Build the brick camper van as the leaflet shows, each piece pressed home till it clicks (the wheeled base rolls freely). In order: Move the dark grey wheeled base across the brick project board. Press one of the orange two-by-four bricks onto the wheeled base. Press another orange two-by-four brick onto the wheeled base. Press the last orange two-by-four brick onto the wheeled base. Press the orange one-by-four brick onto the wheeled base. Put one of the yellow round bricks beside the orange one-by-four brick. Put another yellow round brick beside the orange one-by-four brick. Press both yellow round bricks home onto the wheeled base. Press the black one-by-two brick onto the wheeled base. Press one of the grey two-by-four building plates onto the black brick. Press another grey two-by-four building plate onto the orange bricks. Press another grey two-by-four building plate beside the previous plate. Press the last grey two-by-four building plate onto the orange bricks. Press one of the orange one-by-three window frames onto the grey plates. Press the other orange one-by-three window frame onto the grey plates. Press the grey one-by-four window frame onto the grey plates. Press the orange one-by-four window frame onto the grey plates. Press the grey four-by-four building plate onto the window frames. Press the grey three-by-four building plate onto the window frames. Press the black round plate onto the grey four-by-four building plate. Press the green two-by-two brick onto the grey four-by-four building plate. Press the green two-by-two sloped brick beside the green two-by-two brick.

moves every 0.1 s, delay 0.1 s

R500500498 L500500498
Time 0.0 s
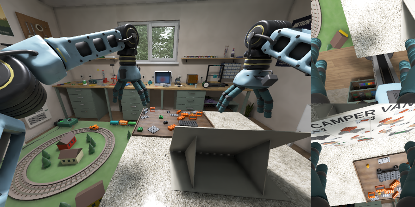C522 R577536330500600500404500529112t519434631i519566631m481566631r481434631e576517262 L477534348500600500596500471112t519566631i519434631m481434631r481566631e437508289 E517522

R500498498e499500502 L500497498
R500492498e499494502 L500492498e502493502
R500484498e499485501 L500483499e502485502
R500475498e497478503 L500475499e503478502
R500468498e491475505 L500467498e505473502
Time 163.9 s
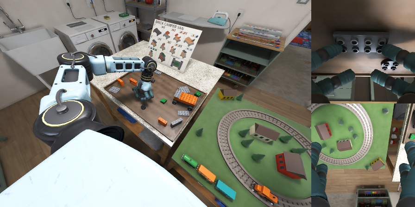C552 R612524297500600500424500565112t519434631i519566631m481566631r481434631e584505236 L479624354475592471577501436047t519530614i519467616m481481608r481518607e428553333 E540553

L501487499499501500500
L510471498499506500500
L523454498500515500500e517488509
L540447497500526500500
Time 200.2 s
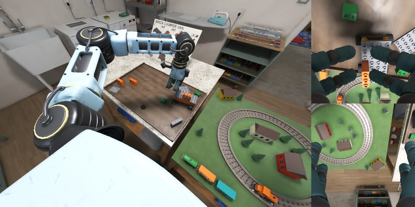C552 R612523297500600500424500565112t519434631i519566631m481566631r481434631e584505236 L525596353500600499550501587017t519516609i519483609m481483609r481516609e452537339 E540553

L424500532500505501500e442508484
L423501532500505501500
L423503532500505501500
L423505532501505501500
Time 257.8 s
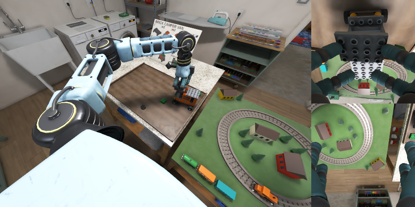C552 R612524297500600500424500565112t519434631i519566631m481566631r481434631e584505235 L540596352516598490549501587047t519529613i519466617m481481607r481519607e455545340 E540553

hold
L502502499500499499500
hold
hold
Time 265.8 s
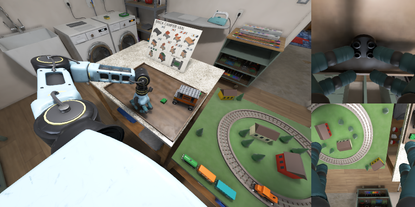C552 R612524297500600500424500565112t519434631i519566631m481566631r481434631e584505236 L479627335488598484579500439021t519519607i519482607m481484607r481516607e415551324 E540553

L500495499t500497499i500505498m500503499r500497499
L501486499t500496498i500506497m500503499r500497499
L506468500500503500500i500505498
L514447500500507500500t500497499i500503499m500499501r500501501
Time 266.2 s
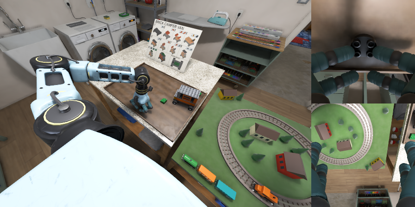C552 R612524297500600500424500565112t519434631i519566631m481566631r481434631e584505236 L480624335488598484579500439020t519518608i519482608m481487606r481513606e415551324 E540553

L526434502500514500500
L539432504500521501500i500504498m500499501e536491527
L551438507500528501500i500505497r500500501e552490534
L561448508500534501500i500506497m500501500r500499500e566487534
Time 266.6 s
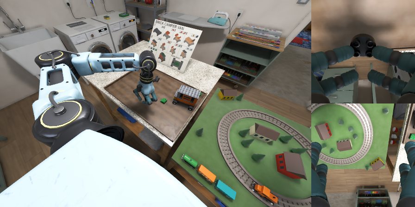C552 R613524297500600500424500565112t519434631i519566631m481566631r481434631e585505236 L488605337486598486569500427020t519518608i519482609m481486607r481514607e419550327 E540553

L568460509500538501500t500497498i500507496m500502499r500498499
L573470509500540500500t500496498r500498498
L575479509500541500500i500507496m500502499
L577487509501542499500t500495498i500508496m500502499r500498499e578483509
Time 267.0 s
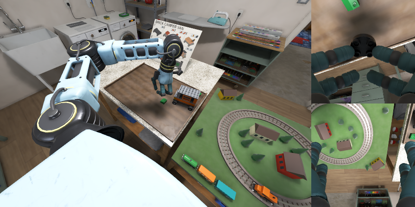C552 R612524297500600500424500565112t519434631i519566631m481566631r481434631e585505235 L509593340481598493534500406020t519518609i519482609m481488606r481512606e440546337 E540553

L577494509501542499500e578485502
L577501510501542499500e576488495
L573508510501540499500
L567516509501538499500
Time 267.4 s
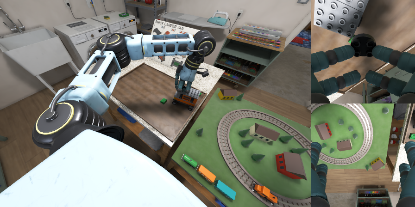C552 R612524297500600500424500565112t519434631i519566631m481566631r481434631e584505235 L533591344479598501488499401020t519518609i519482609m481489605r481511605e465542339 E540553

L554520507501531499500
L537521504501522499500
L521517502
L509510501501506498500
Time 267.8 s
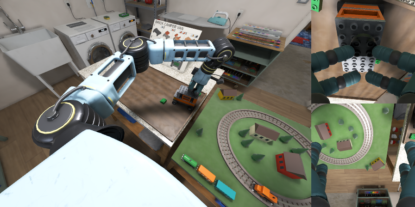C552 R612524297500600500424500565112t519434631i519566631m481566631r481434631e584505235 L550597347481598508458499409020t519518609i519482609m481489605r481511605e483543335 E540553

hold
Lt500496498i500506496m500498501r500502501
Lt500498499i500504498m500497503r500504503
Lm500497502r500503502
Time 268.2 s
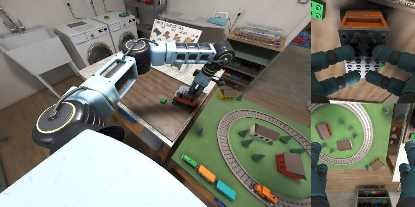C552 R612524297500600500424500565112t519434631i519566631m481566631r481434631e585504235 L552599347482598509455500411020t519518609i519482609m481489606r481511606e485544335 E540553

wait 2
L499500498
L499501498501500501500
hold
L499501499
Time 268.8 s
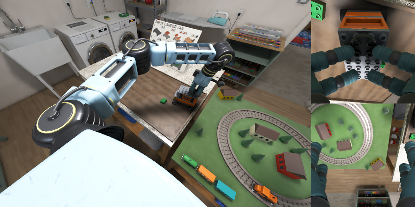C552 R612524297500600500424500565112t519434631i519566631m481566631r481434631e585505235 L552599347482598509455500411020t519518609i519482609m481486607r481514607e485544335 E540553

L499501499
hold
L499502499
L499503499
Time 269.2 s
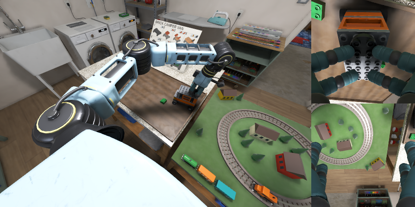C552 R612524297500600500424500565112t519434631i519566631m481566631r481434631e584505235 L552600347482598510455500411020t519518609i519482609m481486607r481514607e485544335 E540553

L499505500
L499507500
L499510501t500497499i500505497
L499512501i500506497m500501499r500499499
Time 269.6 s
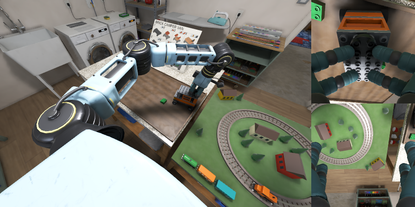C552 R612524297500600500424500565112t519434631i519566631m481566631r481434631e585505235 L552601347482598510455501411020t519518609i519482608m481486607r481514607e485545335 E540553

Lt500496498m500502499r500498499
Li500507497
L499504501i500508497m500503499r500498499
L499501500t500495499m500502499r500498499
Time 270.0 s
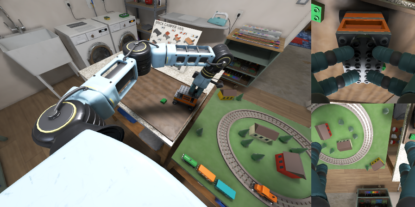C552 R613524297500600500424500565112t519434631i519566631m481566631r481434631e585505236 L552602348483598509454501411020t519518607i519482607m481488607r481512607e486545336 E540553

L499500500
hold
hold
hold
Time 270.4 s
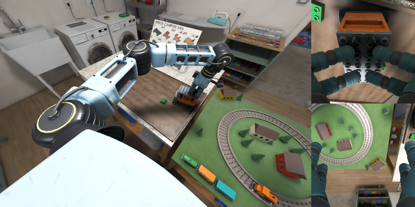C552 R612524297500600500424500565112t519434631i519566631m481566631r481434631e585505235 L552601347482598509454500411020t519518608i519482608m481489606r481511606e485545335 E540553

hold
L498500500t500497499i500504498
L499498500t500501500i500500499
L499491500t500502500i500498500m500498500r500502500
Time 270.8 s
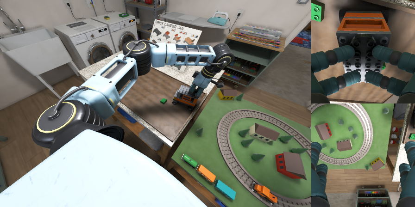C552 R612524297500600500424500565112t519434631i519566631m481566631r481434631e585505235 L552601347482598510454500411020t519518609i519482609m481489606r481511606e485545335 E540553

L501482501500497499500t500505500i500495500m500495500r500505500
L509476509498485494500t500506500i500494500m500489501r500510501
L518476517497471489500t500504500i500495500m500490502r500510502
L525484524496460485500m500492502r500508502
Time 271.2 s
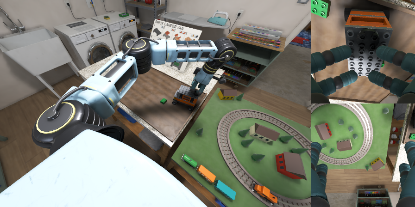C552 R612524297500600500424500565112t519434631i519566631m481566631r481434631e584505235 L553596349484598507462501408030t519524609i519478608m481483607r481517606e485543334 E540553

L528495527498454483500i500499501m500495502r500505502
L529507528500452482500r500503502
L529516528502452481500
L529526528505453482500
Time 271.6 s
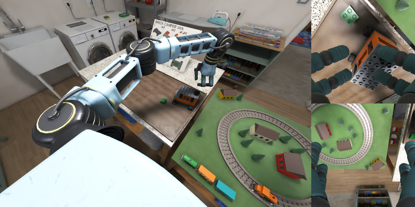C552 R612524297500600500424500565112t519434631i519566631m481566631r481434631e584505235 L563595357500600501511501401032t519524609i519476609m481477609r481523609e489544333 E540553

L528535526507454483500r500501500
L525545522508460486500
L520550517507468488500
L513545511505480492500
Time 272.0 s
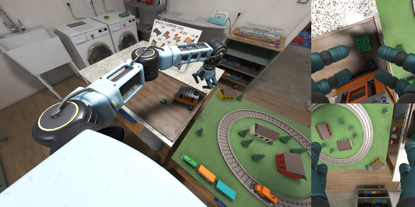C552 R612524297500600500424500565112t519434631i519566631m481566631r481434631e585504235 L572606366514598511556501417032t519524609i519476609m481476609r481524609e492549331 E540553

L507535505504489495500
L502521502
hold
L499503499
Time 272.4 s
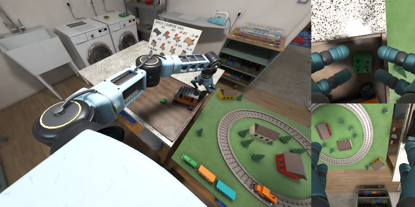C552 R612524297500600500424500565112t519434631i519566631m481566631r481434631e584504235 L575617368518597517567500426032t519524609i519476609m481476609r481524609e494555329 E540553

hold
hold
hold
L499505499
L498511499
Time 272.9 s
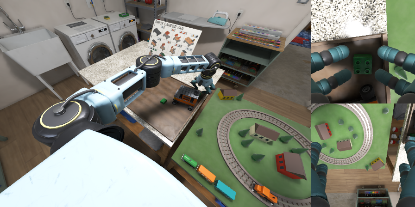C552 R612524297500600500424500565112t519434631i519566631m481566631r481434631e584505235 L575617368518597517567500426032t519524609i519476609m481476609r481524609e494555330 E540553

L498517499
L498518498
L499513499
L499506499
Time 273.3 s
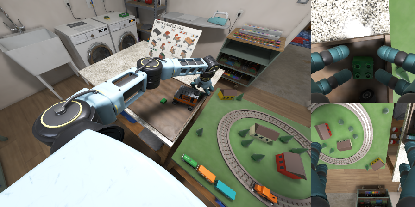C552 R612524297500600500424500565112t519434631i519566631m481566631r481434631e584505235 L575622368518597517567500426032t519524609i519476609m481476609r481524609e495557329 E540553

hold
hold
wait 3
L498500498
hold
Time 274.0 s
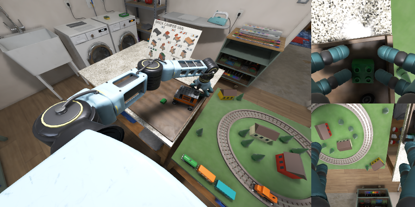C552 R612524297500600500424500565112t519434631i519566631m481566631r481434631e584504235 L575624368518597517567500426032t519524609i519476609m481476609r481524609e495558329 E540553

hold
L498499499
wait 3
Lt500488500i500512500m500511500r500488500
Lt500498499i500503498m500502499r500497499
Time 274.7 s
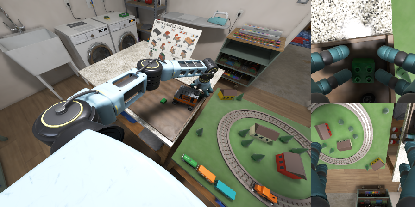C552 R612524297500600500424500565112t519434631i519566631m481566631r481434631e584505235 L575624368518597517567500426032t519524609i519476609m481476609r481524609e495558329 E540553

Lt500497500i500504500m500503500r500496500
Lt500495500i500505500m500499500r500501499
Lt500496501i500504501r500501500
Lt500495500i500505500m500499500
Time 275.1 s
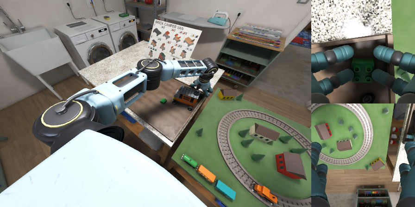C552 R612524297500600500424500565112t519434631i519566631m481566631r481434631e584505235 L575624368518597517567501426021t519519609i519482609m481480609r481520609e495558329 E540553

Lt500500499i500501500m500501500r500499500
Lt500499498i500502497m500504498r500496498
Lt500499499i500502498m500505498r500495498
Lt500498499i500503498m500505498r500495498
hold
